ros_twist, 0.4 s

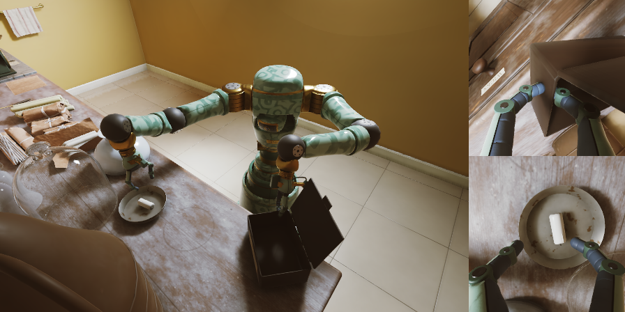R 504 -362 95, 9 17 -98, 89 -45 0, 42, tips 0 -27 96, 0 26 96. L 537 14 51, 47 -9 -88, 86 26 43, 0, tips 0 5 96, 0 -6 97. Camera 946 -29 580, -76 -13 -64, -13 99 -4

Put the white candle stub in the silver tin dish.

right_twist: {linear: {x: -0.008, y: 0.006, z: 0.026}, angular: {x: 0.00, y: 0.00, z: 0.00}}
right_gripper: {position: 0.043}
right_thumb: {thumb_x: 0.000, thumb_y: 0.000, thumb_z: 0.000}
right_index: {index_x: 0.000, index_y: 0.000, index_z: 0.000}
left_twist: {linear: {x: 0.000, y: 0.001, z: 0.002}, angular: {x: 0.00, y: 0.00, z: 0.00}}
left_gripper: {position: 0.000}
left_thumb: {thumb_x: 0.000, thumb_y: 0.011, thumb_z: 0.007}
left_index: {index_x: 0.000, index_y: -0.016, index_z: 0.010}
